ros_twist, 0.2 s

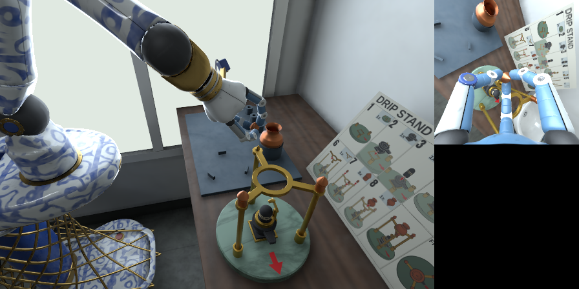R 593 -172 262, 66 11 -75, 51 -79 33, 14, tips 0 -16 144, 13 7 144, -12 7 144. Base. Camera 430 -582 574, 15 75 -64, 98 -20 -1

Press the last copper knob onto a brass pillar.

twist: {linear: {x: 0.006, y: -0.085, z: 0.016}, angular: {x: 0.00, y: 0.01, z: -0.08}}
gripper: {position: 0.000}
thumb: {thumb_x: 0.000, thumb_y: 0.000, thumb_z: 0.000}
index: {index_x: 0.000, index_y: 0.000, index_z: 0.000}
middle: {middle_x: 0.000, middle_y: 0.000, middle_z: 0.000}
cmd_vel: {linear: {x: 0.000, y: 0.000}, angular: {z: 0.00}}
